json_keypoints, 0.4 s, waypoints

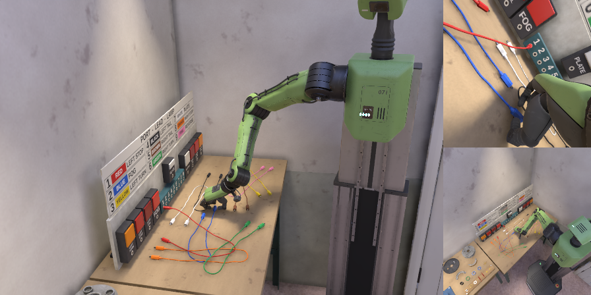R 89 -580 4, -33 -16 -93, 33 -94 4, 14, tips 17 26 107, 17 66 108, 6 44 66, -10 42 59. Base. Camera 1355 90 877, -83 -41 -39, -42 90 -4
{"arm": {"points": [128.7, -561.5, 115.6, 82.9, -564.1, 3.4, 94.1, -596.3, 4.7], "thumb": [16.8, 25.9, 106.6], "index": [17.4, 65.9, 107.9], "middle": [6.4, 44.2, 66.4], "ring": [-9.8, 41.7, 59.2]}, "base": [0.0, 0.0, 0.000]}

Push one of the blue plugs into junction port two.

{"arm": {"points": [116.4, -560.9, 144.8, 67.7, -569.2, 34.2, 80.8, -599.7, 35.7], "thumb": [16.7, 27.5, 106.2], "index": [17.0, 67.3, 107.9], "middle": [6.4, 43.5, 73.7], "ring": [-9.9, 40.9, 65.3]}}
